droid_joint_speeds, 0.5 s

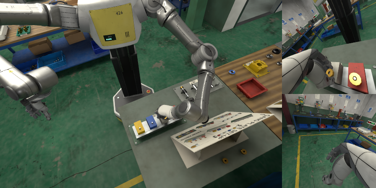R joints 116 71 -125 108 -93 90 -3, 541 -401 337, 35 -12 -93, -49 -87 -7, 51, tips 13 17 134, 26 84 135, 7 84 136, -11 43 71. L joints 50 43 -55 68 -77 87 77, 570 179 108, 0 0 -100, 62 78 0, 25, tips 15 -29 134, 26 -68 136, 7 -71 135, -10 -44 71. Torso joints 840. Base. Camera 886 43 880, -55 3 -84, 18 98 -9

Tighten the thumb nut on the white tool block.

[0.00, 0.00, 0.00, 0.00, 0.00, 0.00, 0.00, 0.51, 0.000, 0.000, 0.000, 0.000, 0.000, 0.000, 0.000, 0.000, 0.000, 0.000, 0.000, 0.000, 0.17, -0.13, -0.15, -0.20, -0.05, 0.31, -0.52, 0.93, 0.001, -0.027, -0.005, -0.002, 0.005, -0.004, 0.000, 0.015, -0.003, 0.000, 0.000, -0.011, 0.000, 0.000, 0.000, 0.000]
